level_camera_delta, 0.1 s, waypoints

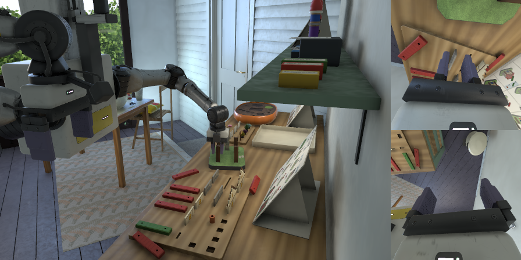R -229 189 488, 0 100 0, -27 0 -96, 94. L 91 563 1292, 0 100 0, 98 0 -20, 28. Base. Camera 690, -1 34 94, 100 2 0

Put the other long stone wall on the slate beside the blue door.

R500500500 L494505447500504500500 B500500500
